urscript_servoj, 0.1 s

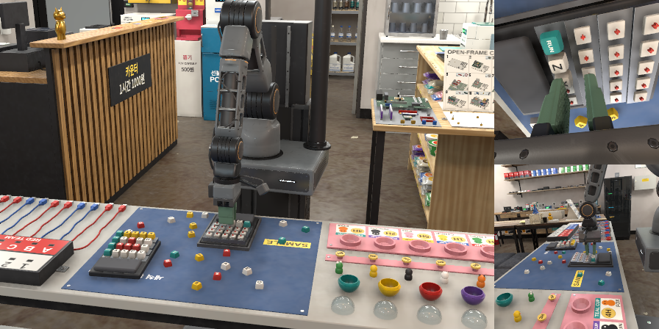R joints -1 30 133 0 16 -94, 381 4 45, 0 0 -100, 100 9 0, 20. Torso joints 462. Base. Camera 1700 434 651, -91 -26 -31, -28 96 0
servoj([-0.0131, 0.5322, 2.3211, -0.0004, 0.2845, -1.6424])
rq_move(200)
set_torso([0.462])
set_base([0.000, 0.000, 0.0000])

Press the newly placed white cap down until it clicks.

servoj([-0.0140, 0.5961, 2.2965, -0.0005, 0.2485, -1.6415])
set_base([0.000, 0.000, 0.0001])
